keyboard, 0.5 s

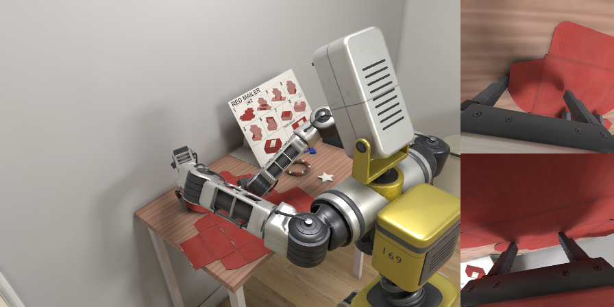R -74 825 1030, -38 65 66, -87 0 -50, 81. L -217 819 1018, 8 99 13, 86 -13 48, 110. Base. Camera 843, -7 53 85, 99 12 0

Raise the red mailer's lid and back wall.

L> d17 r34 w10 i5 e1 l8
